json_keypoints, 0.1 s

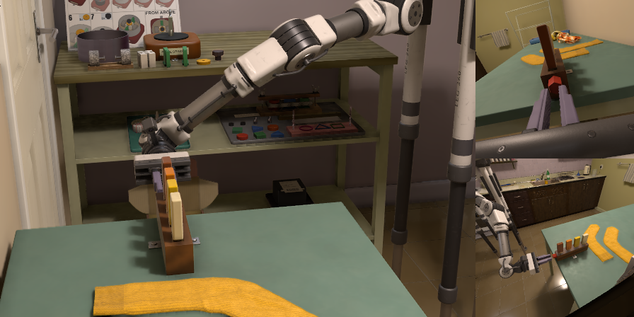R 846 412 877, 0 100 -9, 100 0 0, 14. Base. Camera 931 1737 1445, -16 -92 -36, -98 17 -2
{"arm": {"points": [845.6, 292.2, 887.7, 828.6, 411.8, 877.0, 863.1, 411.7, 876.9]}, "base": [0.0, 0.0, 0.000]}

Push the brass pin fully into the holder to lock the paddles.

{"arm": {"points": [845.9, 260.9, 905.1, 812.6, 380.5, 894.3, 879.9, 380.3, 894.0]}, "base": [-0.1, -0.4, -0.002]}
